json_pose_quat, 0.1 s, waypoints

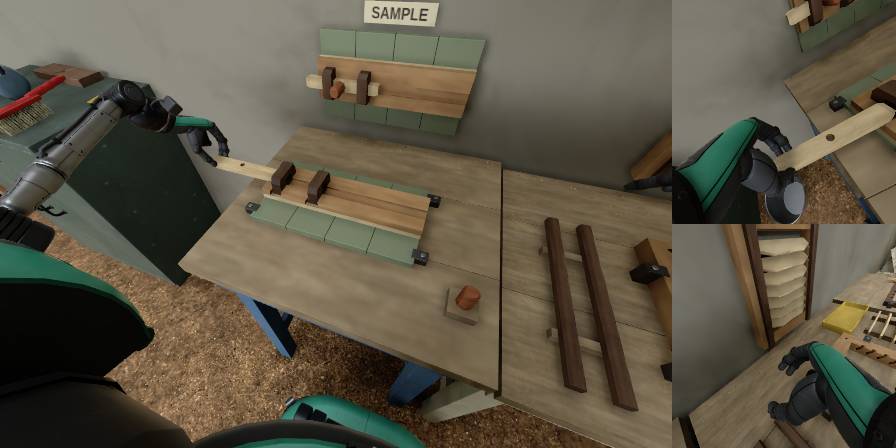R 639 -338 142, 58 27 -77, 42 -91 0, 48, tips 15 15 125, 24 78 125, 6 78 125, -10 40 66, -21 39 59. L 538 545 61, -2 -21 -98, -100 2 2, 20, tips 15 -30 124, 24 -65 125, 6 -65 125, -10 -42 56, -22 -42 51. Base. Head 22 44. Camera 122 31 468, 59 27 -76, 37 -93 -4
{"right": {"position": [0.639, -0.338, 0.142], "rotation": [0.073, -0.918, -0.202, -0.333], "gripper": 0.048, "thumb": [0.015, 0.015, 0.125], "index": [0.024, 0.078, 0.125], "middle": [0.006, 0.078, 0.125], "ring": [-0.010, 0.040, 0.066], "little": [-0.021, 0.039, 0.059]}, "left": {"position": [0.538, 0.545, 0.061], "rotation": [0.082, 0.697, -0.710, 0.067], "gripper": 0.020, "thumb": [0.015, -0.030, 0.124], "index": [0.024, -0.065, 0.125], "middle": [0.006, -0.065, 0.125], "ring": [-0.010, -0.042, 0.056], "little": [-0.022, -0.042, 0.051]}, "base": [0.000, 0.000, 0.000], "head": [0.379, 0.770]}

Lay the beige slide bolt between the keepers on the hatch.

{"right": {"rotation": [0.072, -0.918, -0.200, -0.333], "thumb": [0.015, 0.015, 0.124], "index": [0.024, 0.079, 0.125], "middle": [0.006, 0.079, 0.125], "ring": [-0.010, 0.039, 0.065]}, "left": {"position": [0.538, 0.540, 0.061], "rotation": [0.086, 0.698, -0.707, 0.073], "gripper": 0.005, "thumb": [0.018, -0.058, 0.113], "index": [0.022, -0.050, 0.120], "middle": [0.005, -0.050, 0.119], "ring": [-0.011, -0.042, 0.056]}, "head": [0.365, 0.769]}
